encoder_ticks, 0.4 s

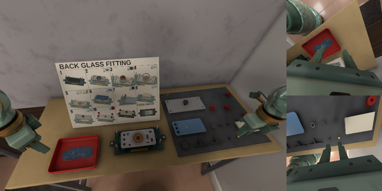R joints 86 94 -101 123 102 -83 -130, 320 -439 74, 0 2 -100, 7 -100 -2, 24. L joints 48 73 -46 133 116 -117 49, 345 317 129, -1 0 -100, 70 71 -1, 56. Torso joints 313. Base. Head -7 49. Camera 152 -10 547, 66 -8 -75, -12 -99 0
3021,3120,902,3444,3213,1109,566,24,2589,2878,1520,3562,3373,716,2602,56,313,0,0,2048,1970,2601

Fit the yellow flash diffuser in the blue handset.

2986,3111,875,3396,3159,1188,567,24,2590,2878,1519,3562,3373,715,2602,56,313,0,0,2048,1970,2601
